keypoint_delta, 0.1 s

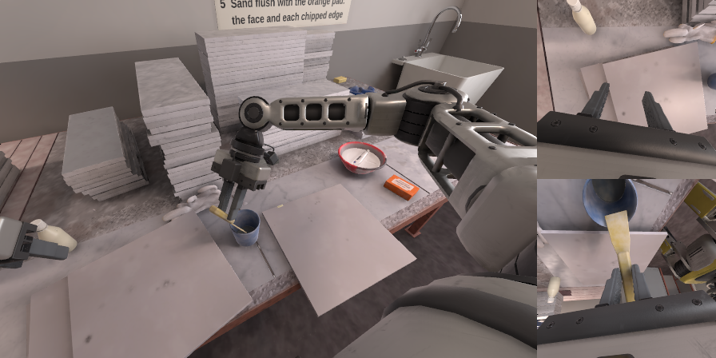R -88 351 274, -32 81 -49, 83 0 -55, 19. L -379 321 157, -7 94 33, 98 0 21, 55. Base. Head -27 43. Camera 1321, 0 68 73, 100 0 0

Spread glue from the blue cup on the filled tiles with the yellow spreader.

R509532513515500490485500510 L500500500 B500500500
